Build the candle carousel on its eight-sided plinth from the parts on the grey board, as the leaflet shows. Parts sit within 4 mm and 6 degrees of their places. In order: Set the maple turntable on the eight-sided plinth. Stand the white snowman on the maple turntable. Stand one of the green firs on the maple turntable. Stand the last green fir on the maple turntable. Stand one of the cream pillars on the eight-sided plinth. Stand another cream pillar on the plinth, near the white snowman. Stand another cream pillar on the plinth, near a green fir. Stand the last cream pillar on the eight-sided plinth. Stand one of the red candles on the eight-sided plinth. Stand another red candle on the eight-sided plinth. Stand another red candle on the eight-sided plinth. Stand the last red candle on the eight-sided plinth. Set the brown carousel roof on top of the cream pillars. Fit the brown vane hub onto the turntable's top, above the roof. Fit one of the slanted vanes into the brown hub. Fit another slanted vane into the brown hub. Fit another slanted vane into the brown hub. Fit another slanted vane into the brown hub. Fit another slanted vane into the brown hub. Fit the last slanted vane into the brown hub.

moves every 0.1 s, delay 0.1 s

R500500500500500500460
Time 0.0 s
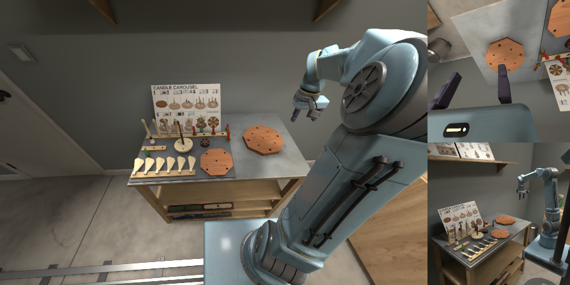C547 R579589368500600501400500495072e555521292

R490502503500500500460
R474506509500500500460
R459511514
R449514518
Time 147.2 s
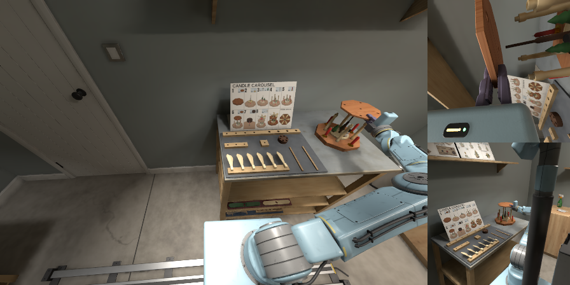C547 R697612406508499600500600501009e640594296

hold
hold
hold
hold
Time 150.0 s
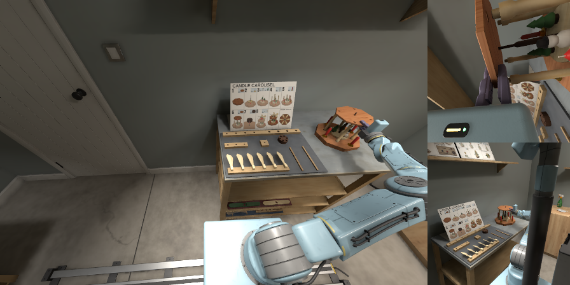C547 R697623406506499600500600501009e641601297

R500501500
R500503500
R500505500
R500505500
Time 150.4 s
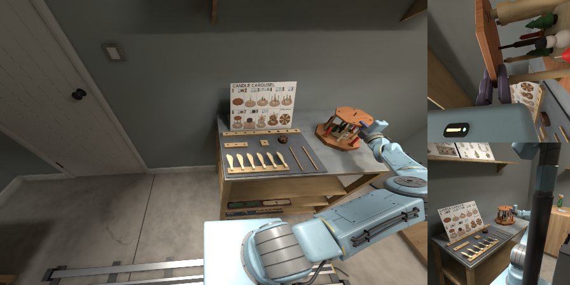C547 R697624406506499600500600501009e641602297

R500505500
R500505500
R500505500e501507497
R500503500
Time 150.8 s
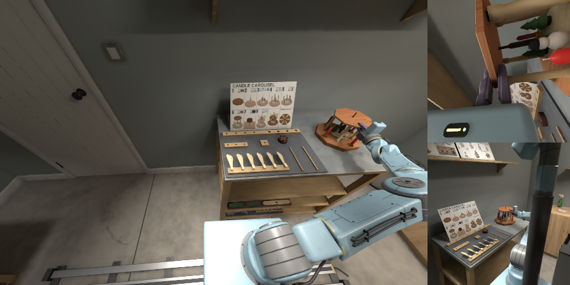C547 R697626406506499600500600501009e641603297

hold
hold
hold
hold
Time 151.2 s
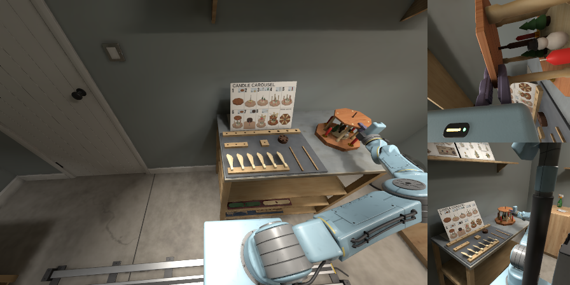C547 R697626406506498600500600502009e642605297

R500500499500500500511
R500500497
R500501492
R499502485
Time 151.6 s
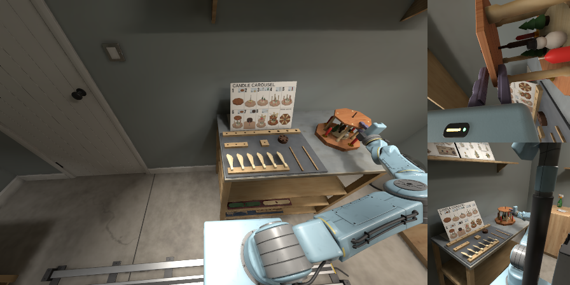C547 R697626406506498600500600502018e642604296

R498502475
R498500470500501500540
R498492481496504501540
R497486495492508503540
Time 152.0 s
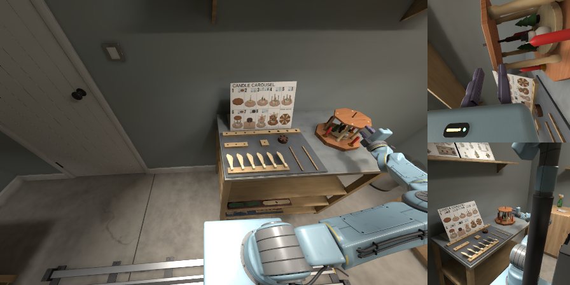C547 R696627395508499600500600501032e644601286

R490485503490511504533
R485489504489513505500
R483493504490511505500
R485499503493507504500
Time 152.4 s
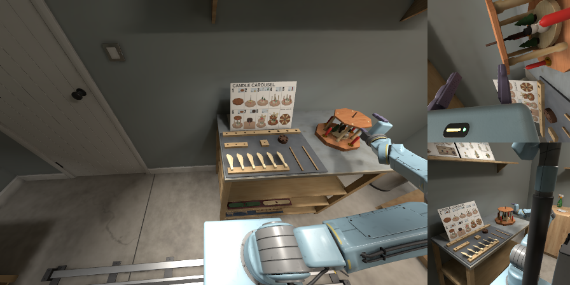C547 R691621396524515596492599487072e641588281

R486502504494505503500
R486501504495505503500
R487500503495505503500
R489501502495506503500
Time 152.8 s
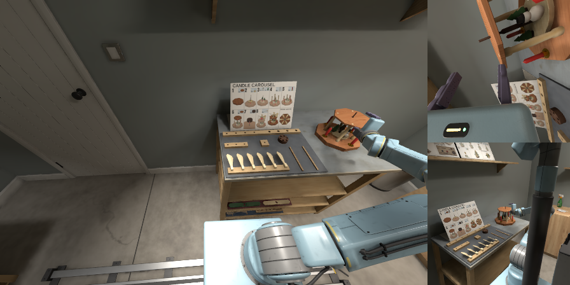C547 R685621397531524592485597479072e638579283

R484501504494508504500
R477501506492511506500
R472500506491513508500
R470500507491514509500
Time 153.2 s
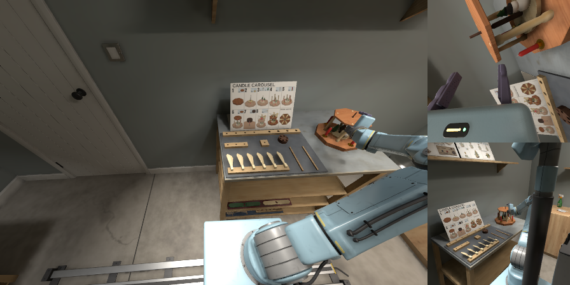C547 R676622399540537584474592472072e625562295

R470500507492514510500
R470500507492513510500
R470501507493513510500
R471501507494513510500
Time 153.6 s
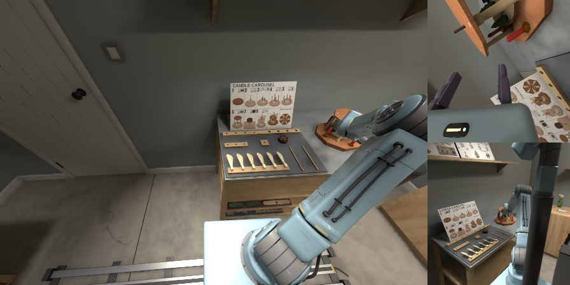C547 R663623402549553570455583469072e603548312

R471502507494513510500
R470503507495513511500
R468504508496513512500
R465507509496515514500
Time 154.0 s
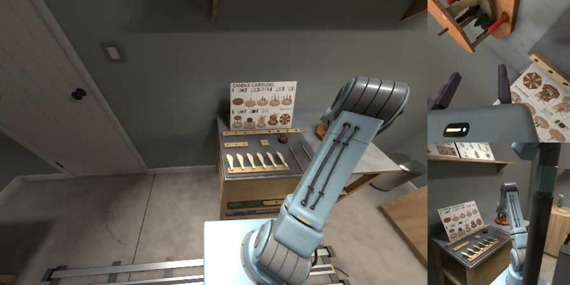C547 R652624404551564557438574473072e583544325

R458511510496518517500
R454515512497520520500
R453519512500521521500
R452526512502522521500
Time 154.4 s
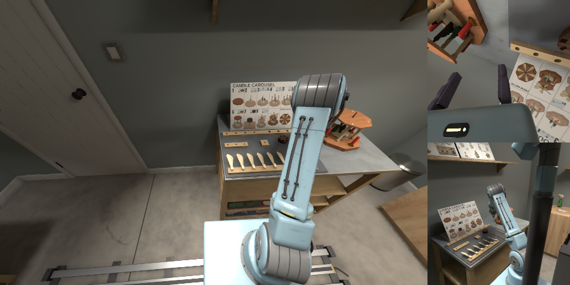C547 R632629409543581540414550492072e563546337

R453530512504523521500
R455533512506523521500
R457536512508521520500
R463533511509518517500
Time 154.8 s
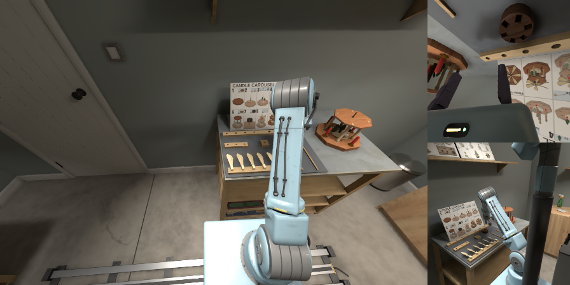C547 R614641413530589534405523523072e554552344

R473525508508514513500
R484514504505509507500
R493506501502504503500
R498502501
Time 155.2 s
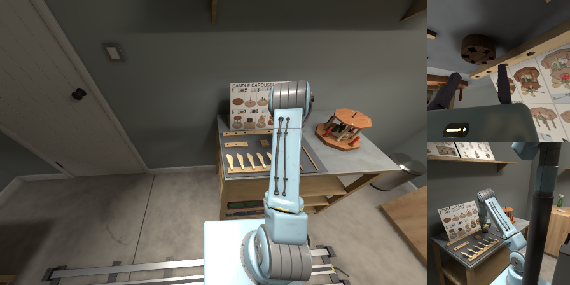C547 R601652417520590539411500546072e553555347

R501500500
hold
R500505499
R500517497499499501500
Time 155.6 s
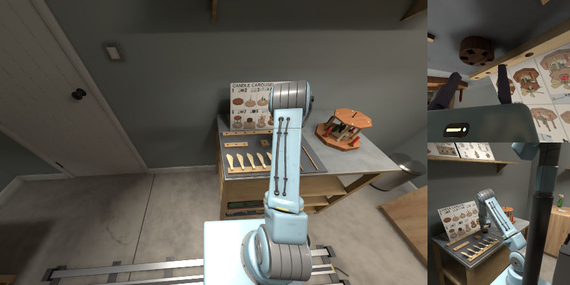C547 R601653417519590539411500545072e553555347

R500523496
R502519497
R501512498
R501506499
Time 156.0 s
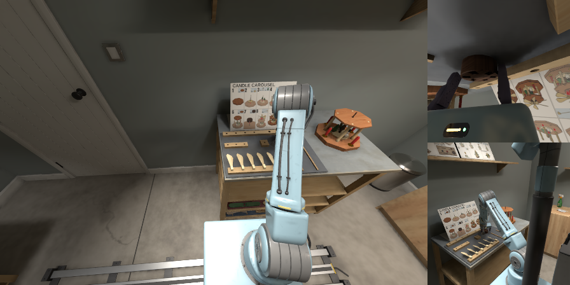C547 R602661416518591538411499545072e557558348

hold
hold
R501500500500500500473
hold
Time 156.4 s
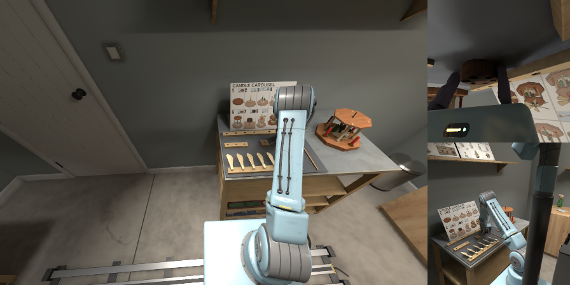C547 R602662416518591538411499545072e558559349

hold
hold
hold
hold
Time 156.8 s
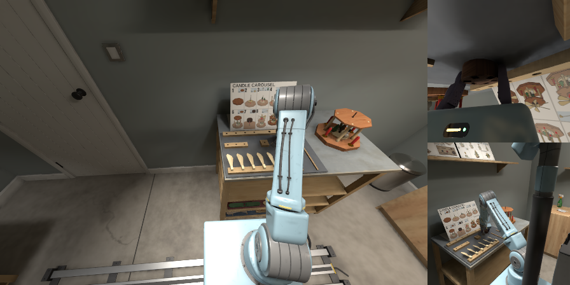C547 R602662416518591538411499545057e558559349

hold
hold
R500489500
R500478500
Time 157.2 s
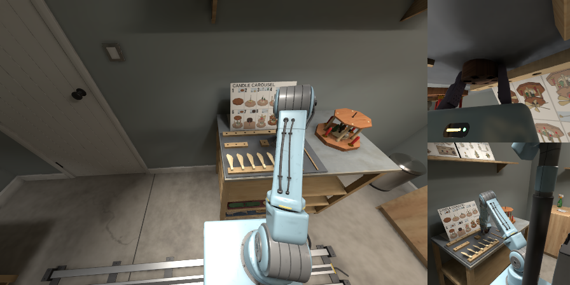C547 R602662416518591538411499545056e558559349

R499474500
R498474500
R490470501500498500500
R480465502500497500500
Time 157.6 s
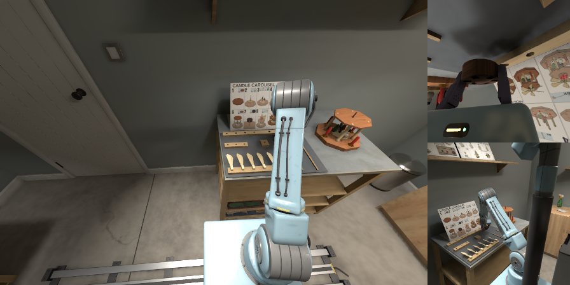C547 R601650415518591538410499544056e554554345

R473459503500497499500
R469454503500496499500
R468452503500496500500
R469452503500496500500
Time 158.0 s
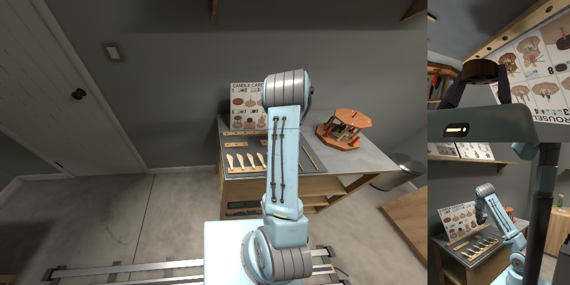C547 R589631417517590540408500539056e544545338

R471455503500496500500
R473459503500496500500
R479469503500497500500
R486480502
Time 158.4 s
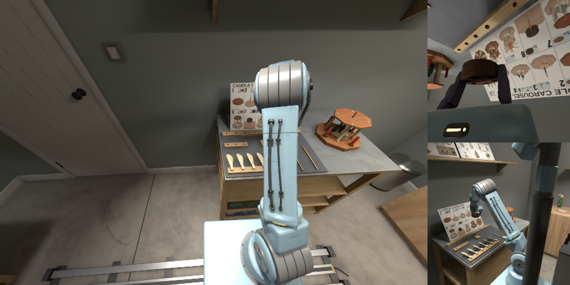C547 R576612418514590541406500534056e536538329

R493489501500499500500
hold
hold
hold
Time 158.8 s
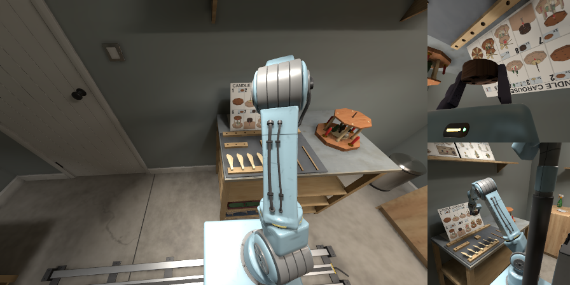C547 R573608418514590541405500533056e534537326

hold
hold
B500498500
B500492500
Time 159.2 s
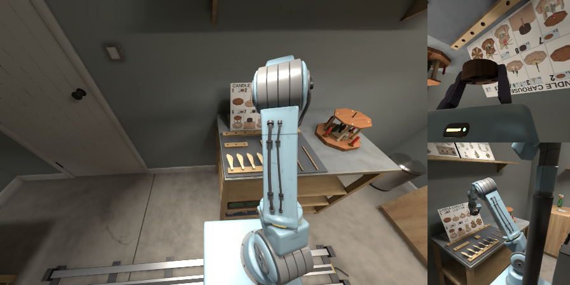C547 R574608418514590541405500533056e534537326

B501484500
B501475500
B500467500
B500460500
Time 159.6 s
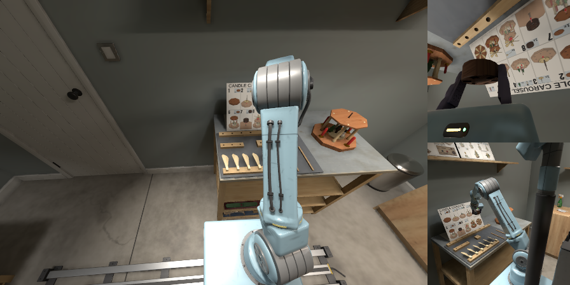C547 R574608418514590541405500533056e532537326

B501454500
B502449500
B501443500
B500439500
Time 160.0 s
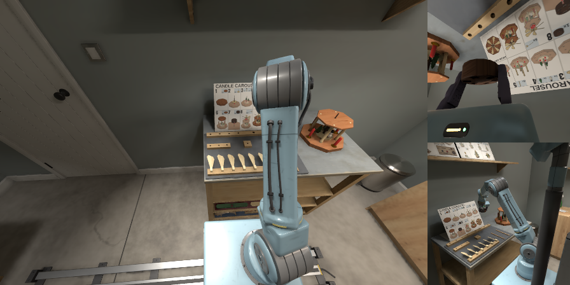C547 R574608418514590541405500533056e534537326

B501436500
B502435500
B501433500
R501500500 B501433500
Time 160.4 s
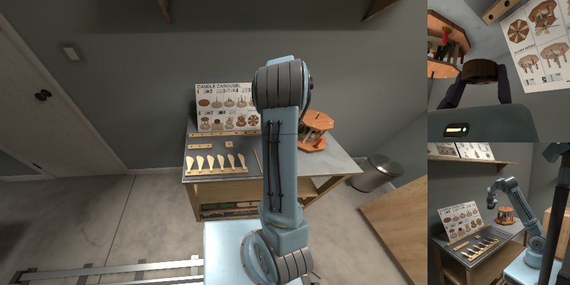C547 R574608418514590541405500533056e530537326

B502434500
B501437499
B501440500
B501444500
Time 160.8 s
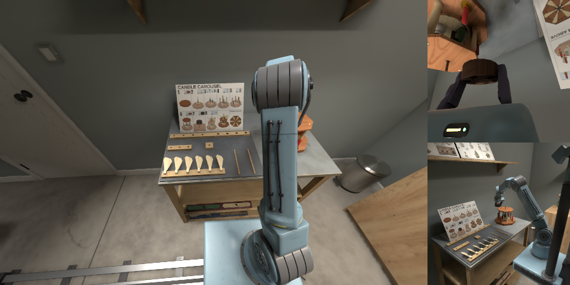C547 R573608418514590541405500533056e531537327

B501449500
B501456500
B500462500
B501469500
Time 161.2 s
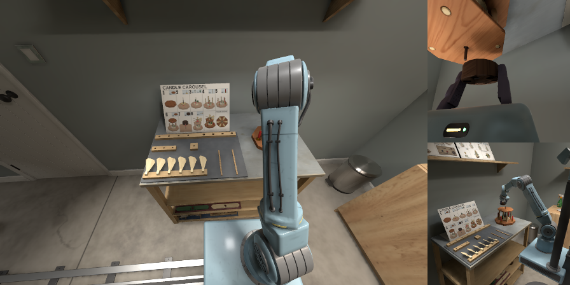C547 R573608418514590541405500533056e532537326

B501477500
B500485500
B500493500
hold
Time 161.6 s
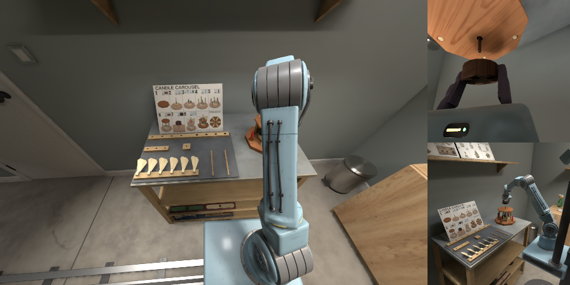C547 R573608418514590541405500533056e534537327

hold
hold
hold
hold
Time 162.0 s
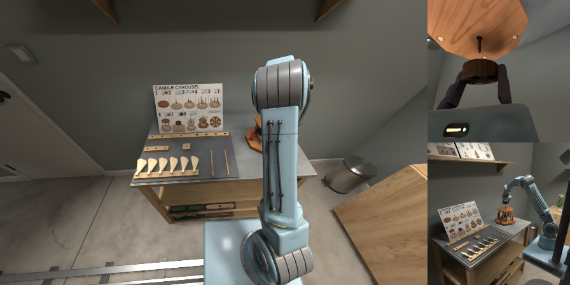C547 R574608418514590541405500533056e534537327

R501501499
R502504498
R502505498
R501505499
